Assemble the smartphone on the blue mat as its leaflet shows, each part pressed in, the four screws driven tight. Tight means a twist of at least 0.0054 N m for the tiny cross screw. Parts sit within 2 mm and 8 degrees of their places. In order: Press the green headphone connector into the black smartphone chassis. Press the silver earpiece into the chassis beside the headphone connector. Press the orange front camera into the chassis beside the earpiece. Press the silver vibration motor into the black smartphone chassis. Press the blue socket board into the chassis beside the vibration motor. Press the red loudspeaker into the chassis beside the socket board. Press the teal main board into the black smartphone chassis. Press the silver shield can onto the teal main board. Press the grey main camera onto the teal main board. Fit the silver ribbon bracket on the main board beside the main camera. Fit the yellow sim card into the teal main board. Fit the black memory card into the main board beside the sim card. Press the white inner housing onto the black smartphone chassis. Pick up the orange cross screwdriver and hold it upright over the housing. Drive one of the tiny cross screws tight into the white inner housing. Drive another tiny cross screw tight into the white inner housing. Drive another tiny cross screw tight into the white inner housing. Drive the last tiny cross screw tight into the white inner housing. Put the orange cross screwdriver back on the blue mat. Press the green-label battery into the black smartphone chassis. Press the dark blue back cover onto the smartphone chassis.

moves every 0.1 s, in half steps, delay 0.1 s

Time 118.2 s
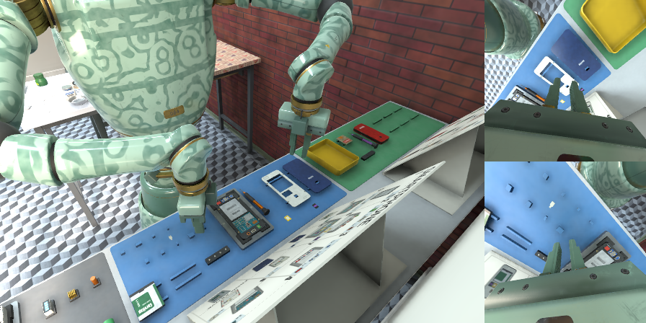C540 R469631349501600500493500600017e400564335 L531614392500600500592500460020e558542457

R439500494499436502500
R444500493500440500500
R456506495500454500500
R470512497499472502500
R482518497499486502500
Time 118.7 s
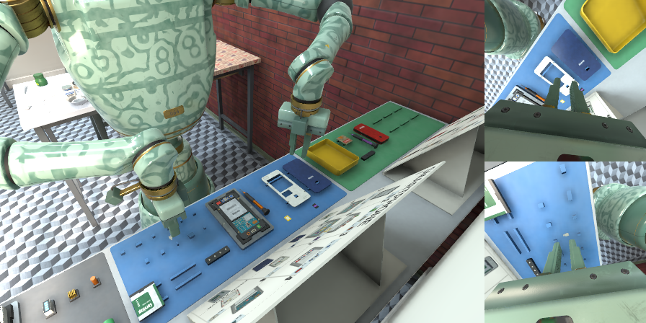C540 R455632347501600500444501583017e385563333 L530614392500600500592500460020e558542457

R492520500
R498514501
hold
R500500500
hold
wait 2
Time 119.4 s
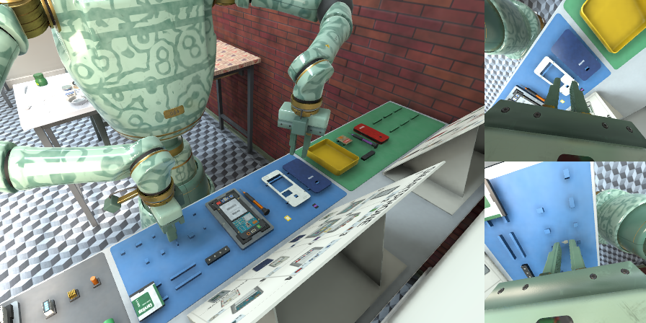C540 R453635347500600500441500581017e384564333 L531614392500600500592500460020e558542457

hold
R500502500
R500506500
R499508502
R499508502
R500508500
R498506499
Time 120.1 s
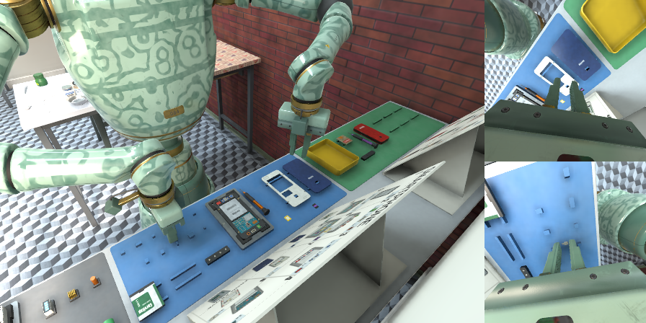C540 R453637347500600500442500581017e384565334 L531614392500600500592500460020e558542457

R498504499
R500504500
R499504502
R500500500
hold
hold
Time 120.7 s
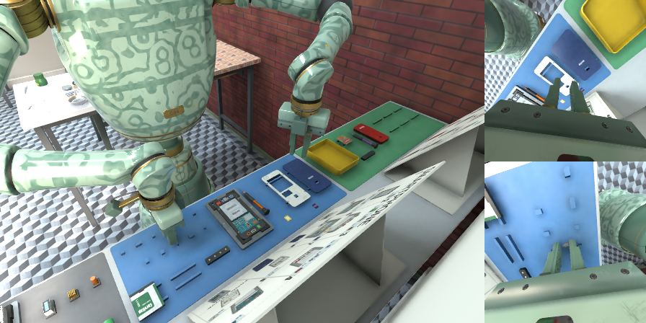C540 R453638347500600500441500581017e384565334 L531614392500600500592500460020e558542457

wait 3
R499498502
R499498502500500500497
R500500500500500500496
R500500500
R499500502500500500497
hold
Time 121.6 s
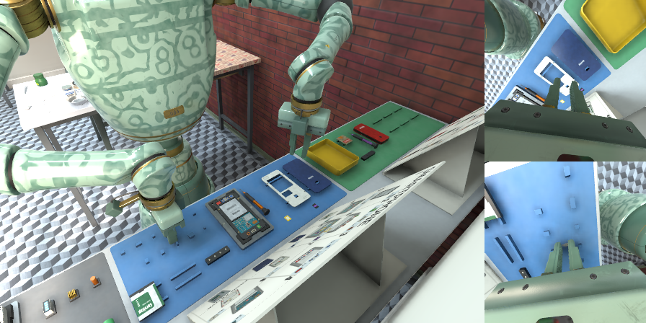C540 R453638347500600500441500581013e384565334 L531614392500600500592500460020e558542457

hold
R500496500
R500494500
R500490500500500500496
R499488502500500500509
R499488502
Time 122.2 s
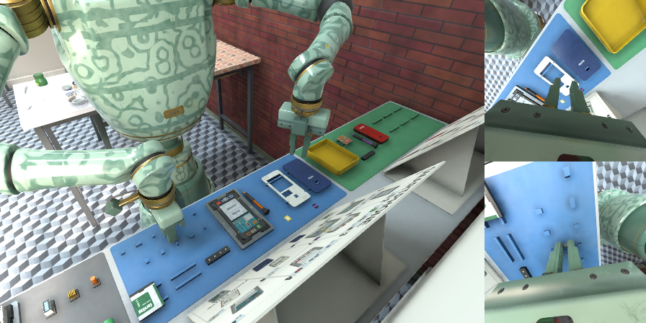C540 R453637347500600500441500581011e384565334 L531614392500600500592500460020e558542457

R500492500
R500496500
hold
R500498500500500500509
hold
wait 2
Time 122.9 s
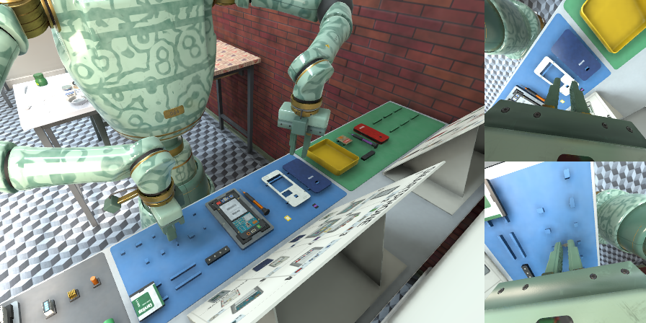C540 R453635347500600500441500581012e384564333 L531614392500600500592500460020e558542457

R508484502
R522470503
R551478505
R577492509
R593498512
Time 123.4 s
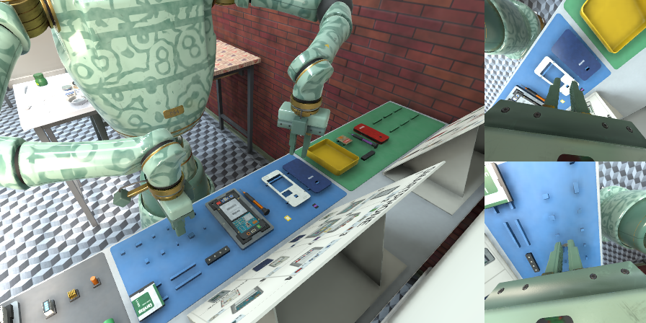C540 R461631348500600500441500581012e389563333 L530614392500600500592500460020e558542457

R599498512
R597498511
R593498510499498498500
R583498509
R569500508
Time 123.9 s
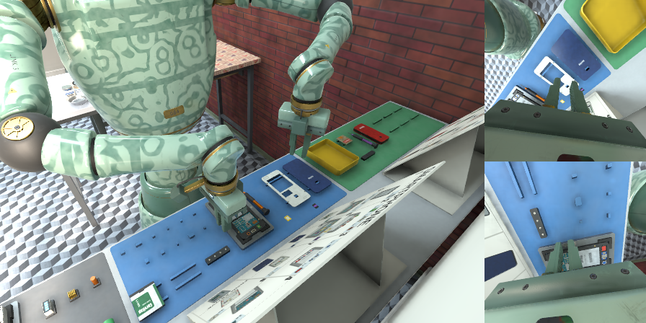C540 R486631350499600501441499581012e414564339 L531614392500600500592500460020e558542457

R543506505
R520510502
R508510500
hold
hold
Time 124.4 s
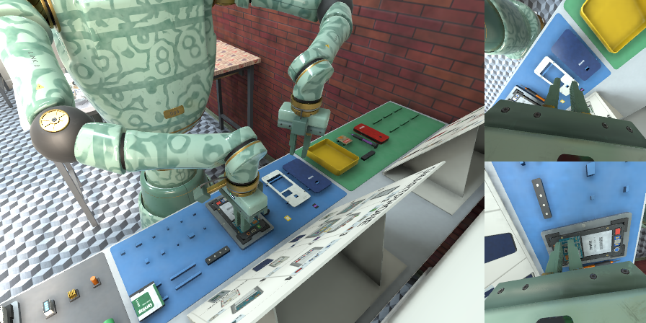C540 R495633351500600500441500581012e424564345 L531614392500600500592500460020e558542457

hold
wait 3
R500502500
R500504500
R499504502
R499504502
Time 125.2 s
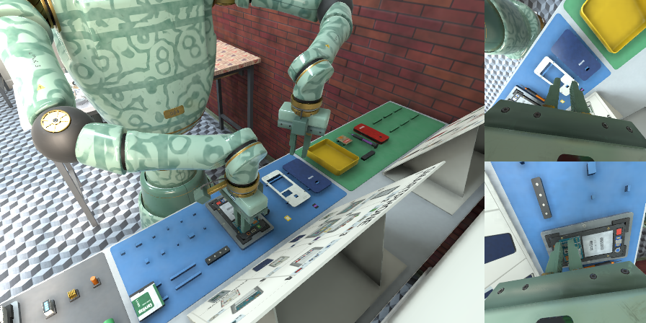C540 R495634351500600500441500581012e424564345 L531614392500600500592500460020e558542457

R500504500
hold
hold
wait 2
R499500502500502500510
R499500502500502500505
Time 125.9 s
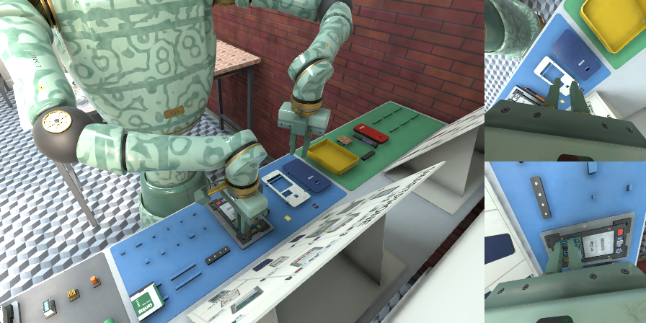C540 R495635351500600500441500581012e424565346 L531614392500600500592500460020e558542457

R500500500500500500500
hold
R498496499
R498492501
R499492502
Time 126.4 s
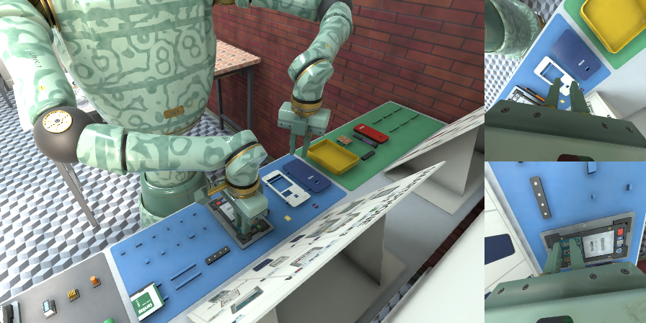C540 R495635351500600500441500581017e424565346 L531614392500600500592500460020e558542457

hold
R500498500
hold
hold
hold
R494498500501500509483
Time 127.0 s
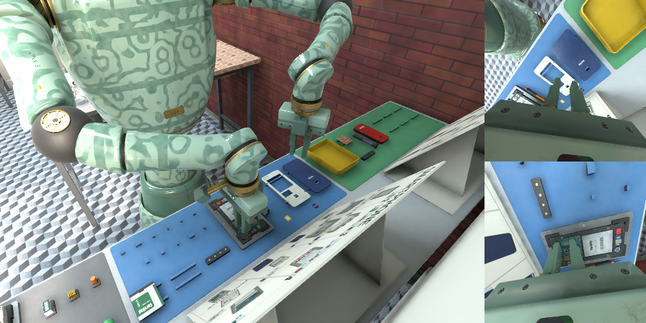C540 R495634351500600500441500581017e424564345 L531614392500600500592500460020e558542457

R489498501502500515500
R487498502502500520500
R487498502502500520500
R491500501
R498502501501500504500
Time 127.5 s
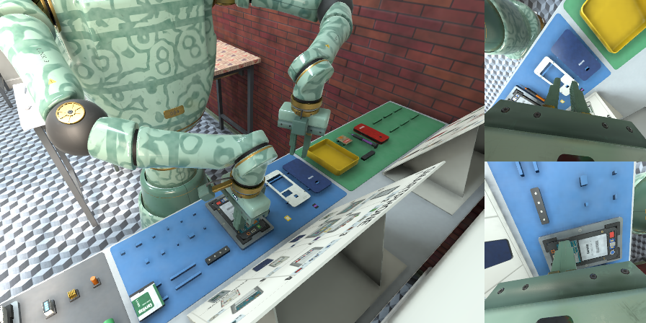C540 R492633351486599502442490581000e429563348 L531614392500600500592500460020e558542457

R498504501
R499504502
R500504500
R498504499
hold
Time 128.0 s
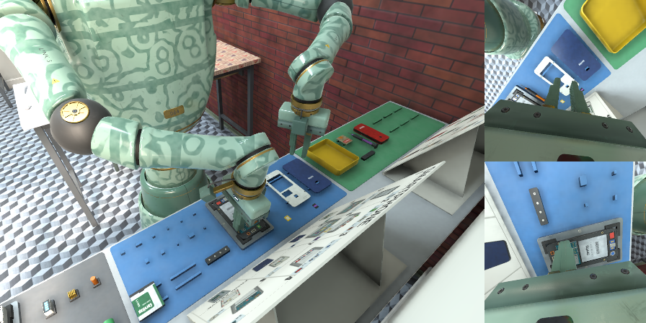C540 R492635351485599502442489581000e430563349 L531614392500600500592500460020e558542457

hold
hold
R494480498 L496504486500506500500
R489460496500502500540 L491508468500514500500
R484464491499514498540 L484512451500522500500
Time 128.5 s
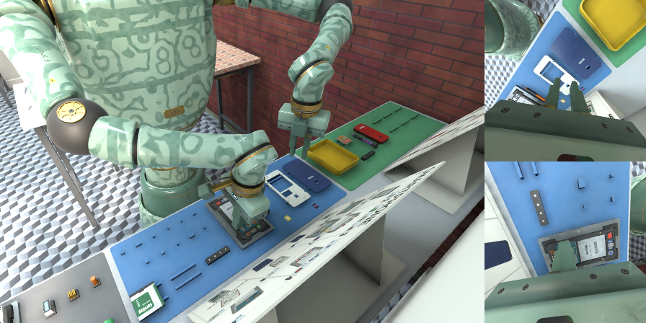C540 R491632351485599502442490581000e429562348 L530615390500600500590500457020e557543456

R478478489499526498533 L481518440500528500500
R471484487497534497500 L480522429500534500500
R463484484497536497500 L480522423500536500500
R459486483499536498500 L478522420498536499500
R461486484499536498500 L477524424498536499500
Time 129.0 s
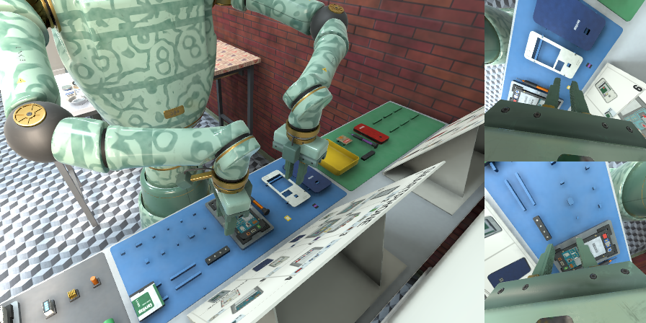C540 R484626348489599503465493594042e420559340 L525620372499600501574501433020e550548440

R462484482497536497500 L483536440499528498500
R462484482497536497500 L488546459499520498500
R461486484497538497500 L494554479498510499500
R461486484497538497500 L498554493
R462484482499536498500 L500542500
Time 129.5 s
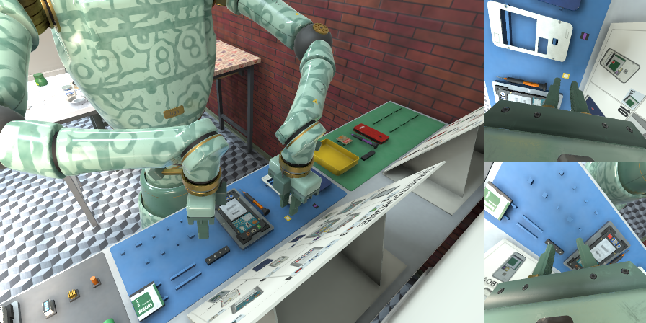C540 R473622343493600503500497600042e407557333 L522632360500600501560501420020e539555427

R460484481499536498500 L499526502
R460484481497536497500 L501512502
R461486484497536497500
R461486484497536497500 L500500500
R462486482499536498500 L500500500
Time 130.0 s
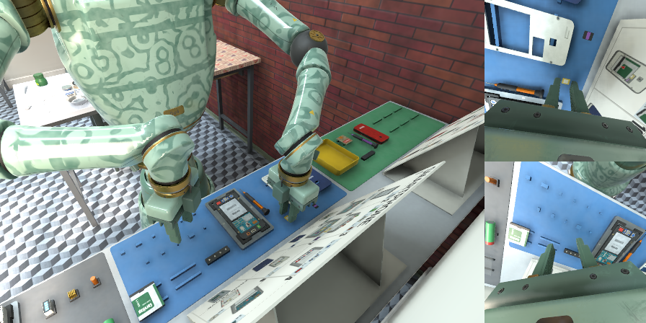C540 R463618338498600502533499594042e394553329 L522637360500600500560500420020e537559427

R465486483499532498500
R472488487498526499500
R480490492498520499500
R485494495498514499500
R490496497500508500500
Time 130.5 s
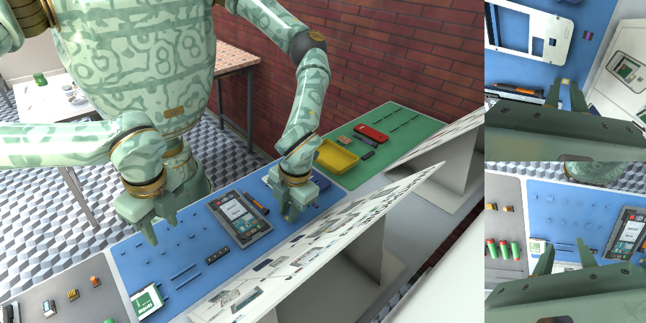C540 R455615334500600500556500583042e384550327 L522637360500600500560500420020e537559427

R494498498500504500500
hold
R498498499500502500500
R496498499
R496498499500502500500
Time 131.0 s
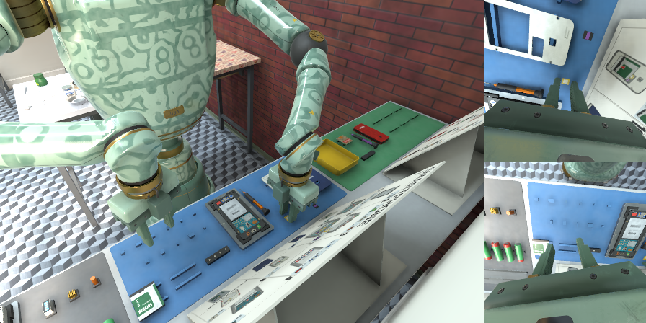C540 R454615334500600500559500581042e383549327 L522637360500600500560500420020e537559427

hold
R498498501500502500500
hold
R500500500
hold
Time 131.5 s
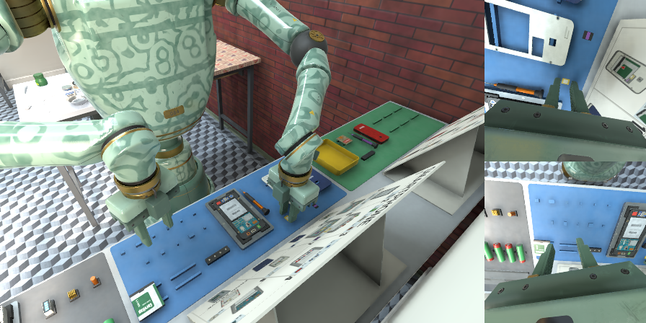C540 R454615333500600500560500580042e382549327 L522637360500600500560500420020e537559427

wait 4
R499498502 L499500502
hold
hold
L498498501
hold
hold
L500504500
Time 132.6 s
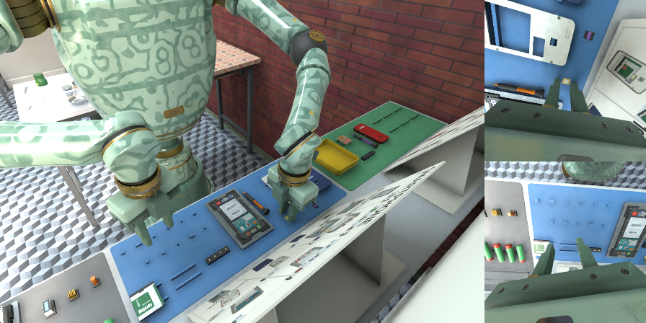C540 R454615334500600500560500580042e382549327 L521637360500600500560500420020e537559427

L500508500
L498508499
L499506498
L500506500
L500504500
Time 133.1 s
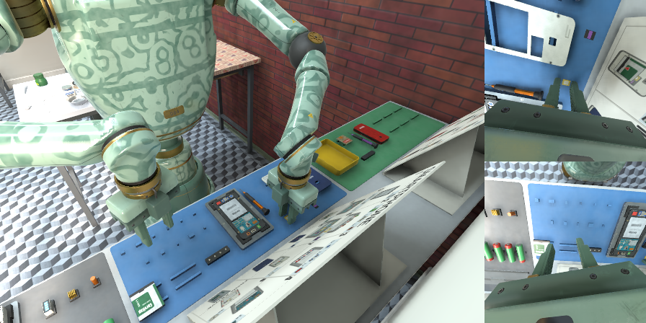C540 R454615333500600500560500580042e382549327 L521639360500600500560500420020e536560427

L500500500
hold
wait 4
L499500502500500500497
L499500502500502500496
hold
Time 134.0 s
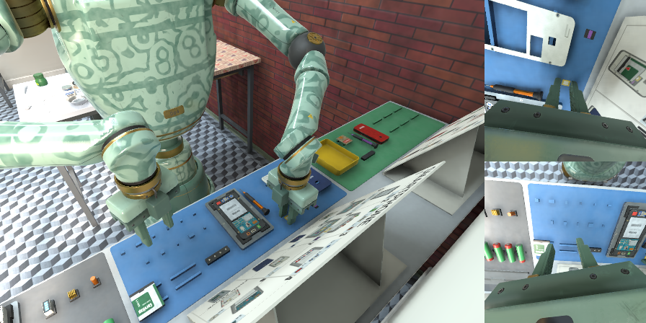C540 R454615334500600500560500580042e382549327 L521639360500600500560500420016e536560427

L500500500498500499497
hold
L500500500500500500500
hold
hold
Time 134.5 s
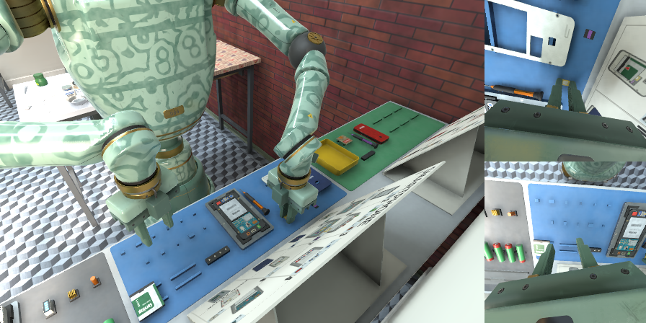C540 R454615334500600500560500580042e382549327 L521639360500600500559500420013e536560427

L500500500500500500506
hold
hold
hold
hold
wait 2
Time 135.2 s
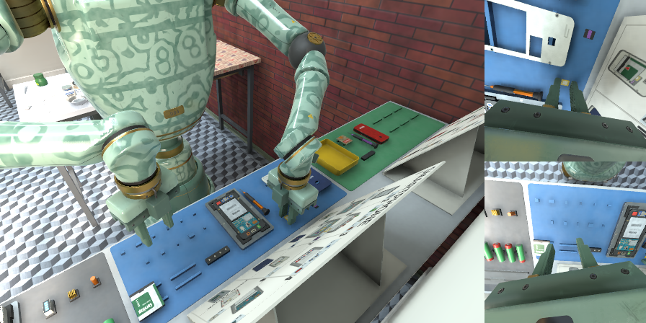C540 R454615333500600500560500580042e382549327 L522639360500600500559500420019e536560427

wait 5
L499500502500500500497
L499500502500500500496
hold
L500500500500500500497
hold
hold
L500496500500500500496
L500494500500500500509
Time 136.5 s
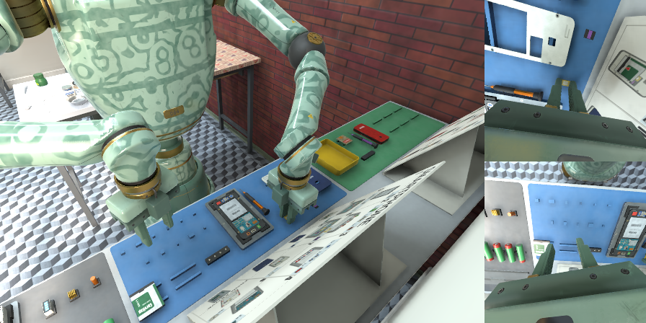C540 R454615334500600500560500580042e382549327 L522639360500600500559500420014e536560427

L499492502
L498490501
L500494500
hold
hold
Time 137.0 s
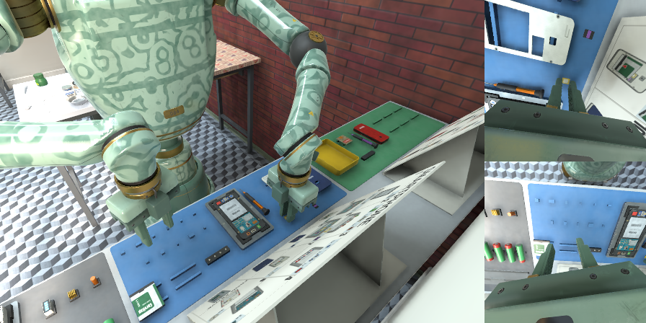C540 R454615334500600500560500580042e382549327 L522637360500600500559500420013e536559427

hold
hold
L500496500
L500492500
L500492500
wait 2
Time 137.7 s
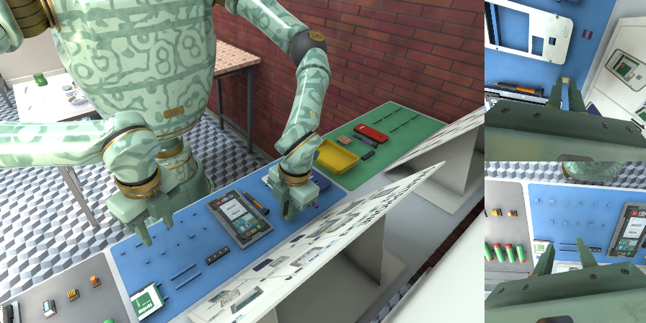C540 R454615333500600500560500580042e382549327 L522636360500600500559500420013e537559427

hold
L499498502500500500507
hold
hold
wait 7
L500484500
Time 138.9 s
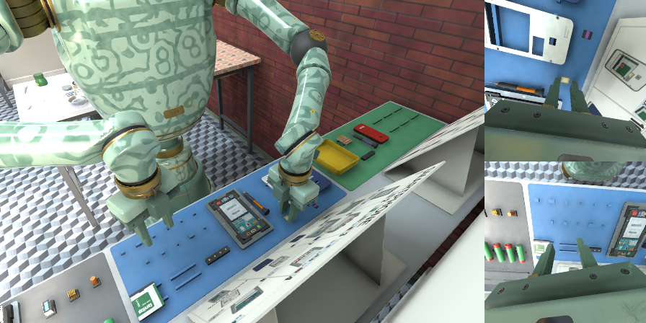C540 R454615334500600500560500580042e382549327 L522636360500600500559500420020e537559427

L500472500
L499488502
L499514502500498500500
L499522502
L500514500
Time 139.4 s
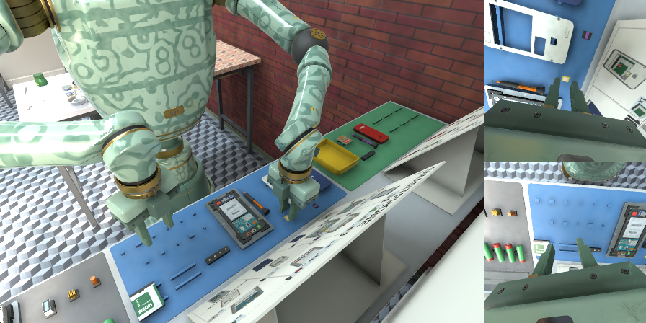C540 R454615334500600500560500580042e382549327 L522635360500600500560500420020e537558427

L499506502
L499502502
hold
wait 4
L500502500
L500506500
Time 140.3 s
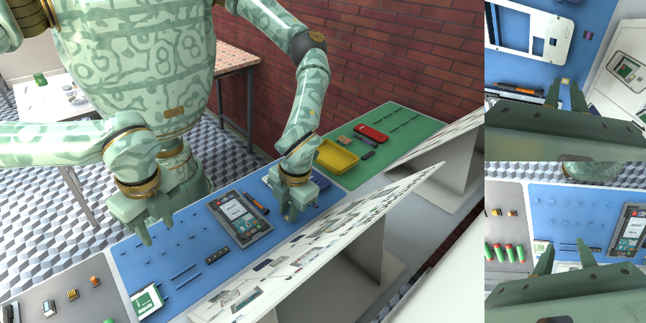C540 R454615334500600500560500580042e382549327 L522637360500600500560500420020e537559427

L498508501
L498508501
L500506500
L500504500
L500504500
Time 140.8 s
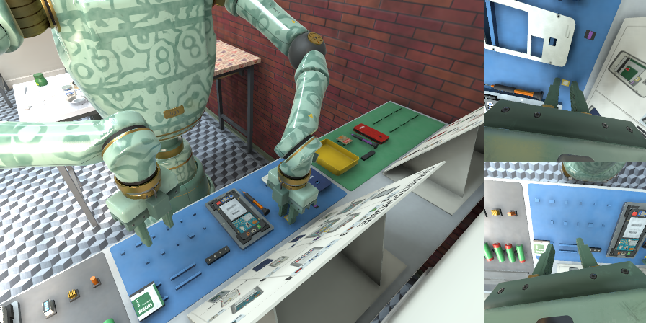C540 R454615334500600500560500580042e382549327 L522639360500600500560500420020e536560427

L500498500
hold
hold
L499500502
hold
hold
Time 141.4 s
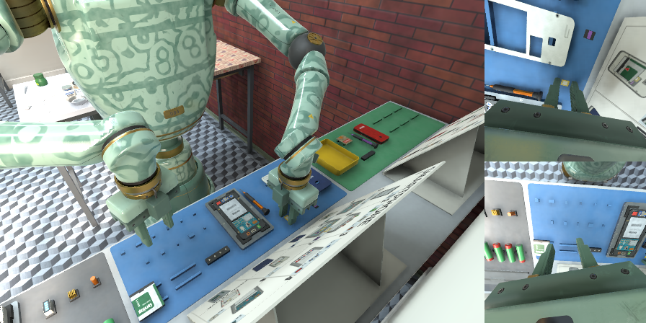C540 R454615334500600500560500580042e382549327 L522639360500600500560500420020e536560427

L500500500500500500497
hold
L498500501500502500497
hold
hold
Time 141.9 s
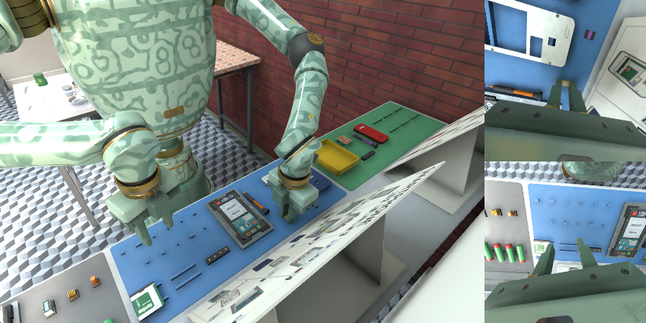C540 R454615334500600500560500580042e382549327 L522639360500600500560500420015e536560427

L500498500
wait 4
L500494500
L499490502
L499488502
L500488500
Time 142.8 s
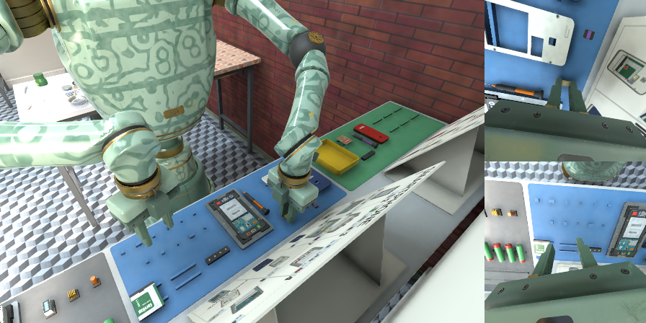C540 R454615333500600500560500580042e382549327 L521638360500600500559500420015e536560427

L500490500
hold
hold
hold
L492484500
L480470498
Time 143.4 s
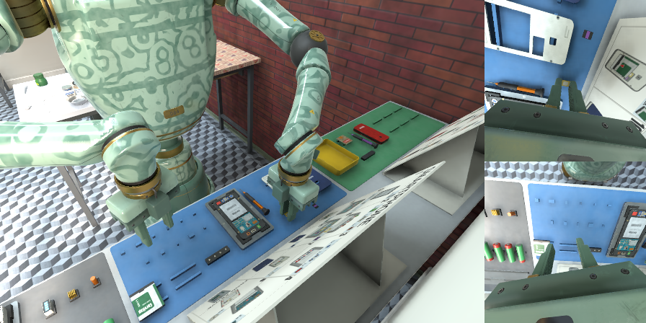C540 R454615334500600500560500580042e382549327 L522636360500600500560500420015e537559427

L456476495
L430490491
L416498489
L412500488
L421500491
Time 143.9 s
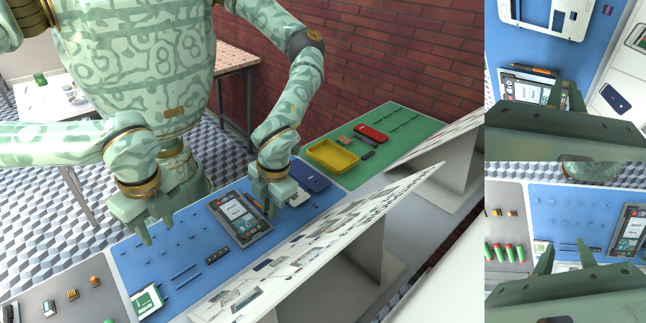C540 R454615333500600500560500580042e382549327 L508632358500600500560500420015e534558423

L437500493
L459504496
L478506497
L490506499
hold
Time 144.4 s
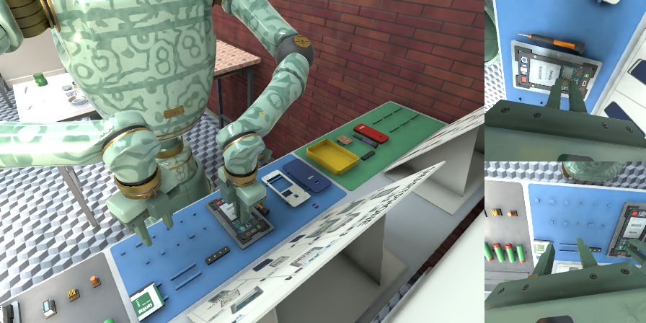C540 R454615333500600500560500580042e382549327 L493633356500600500560500420015e527559418

L498500501
hold
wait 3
L502502501
L502506501
L500506500498500499500
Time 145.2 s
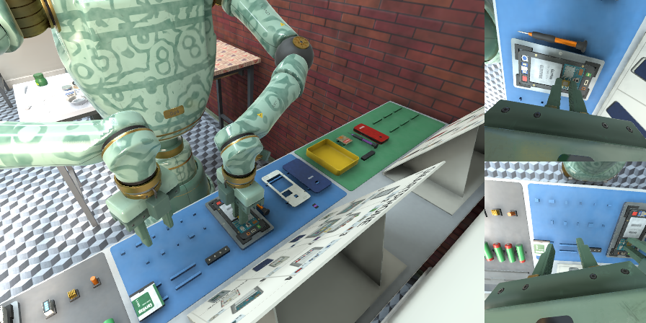C540 R454615333500600500560500580042e382549327 L493634356500600500560500420015e526560418

hold
L499502502
hold
L500502500
hold
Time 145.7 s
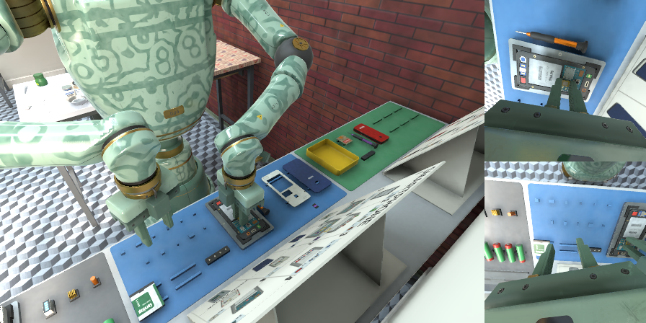C540 R454615334500600500560500580042e382549327 L493635356500600499560500420015e526560418

hold
hold
L499498502500500500505
hold
hold
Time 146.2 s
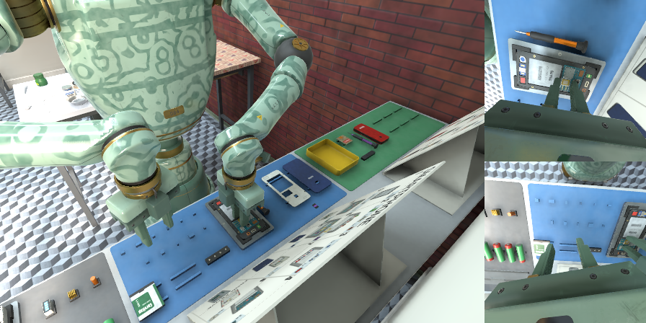C540 R454615333500600500560500580042e382549327 L493635356500600500560500420020e526560418

hold
L500498500
L500494500
hold
hold
hold
